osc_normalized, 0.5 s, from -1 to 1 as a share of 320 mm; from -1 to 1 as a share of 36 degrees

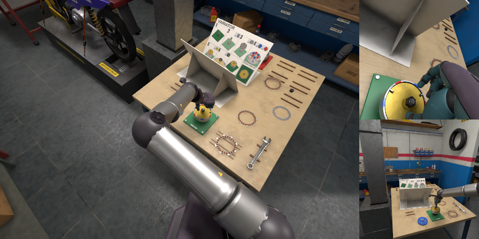R 591 253 132, 1 0 -100, 76 -65 0, 32, tips 15 14 124, 15 79 125, 7 44 74, -10 41 65, -22 39 59. Base. Camera 7 181 912, 50 18 -85, 34 -94 0

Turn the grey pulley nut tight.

[0.003, -0.001, 0.164, 0.000, 0.000, 0.000, 0.32, 0.000, 0.000, 0.000, 0.000, 0.000, 0.000, 0.000, 0.000, 0.000, 0.000, -0.003, 0.003, 0.000, 0.000, 0.000, 0.000, 0.000, 0.000]
